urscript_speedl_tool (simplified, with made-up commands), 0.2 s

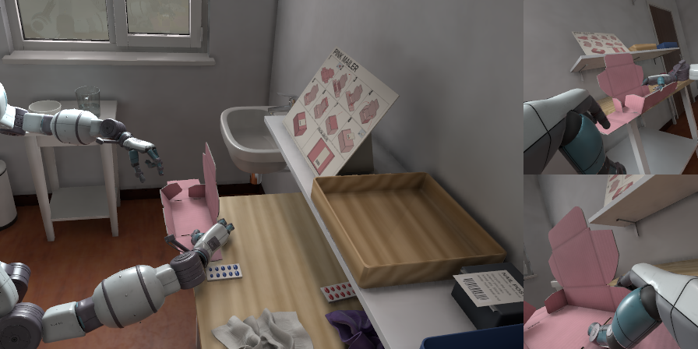R -99 952 1186, -21 53 82, 80 -38 46, 53, tips 42 27 151, 29 102 155, 6 98 154. L -356 945 1515, 40 80 -45, -83 52 19, 45, tips 21 -13 154, 21 -103 155, 8 -54 93. Base. Camera 1746, 4 51 86, 100 -8 0

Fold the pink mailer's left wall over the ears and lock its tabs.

right: speedl(in_tool([0.000, 0.000, 0.000, 0.00, 0.00, 0.00]), a=5)
right: rq_move(125)
right: set_thumb([0.000, 0.000, 0.000])
right: set_index([0.000, 0.000, 0.000])
right: set_middle([0.000, 0.000, 0.000])
left: speedl(in_tool([-0.060, 0.089, 0.127, 0.52, 0.29, -0.63]), a=5)
left: rq_move(157)
left: set_thumb([0.000, 0.000, 0.000])
left: set_index([0.000, 0.000, 0.000])
left: set_middle([0.000, 0.000, 0.000])
set_base([0.000, 0.000, 0.00])
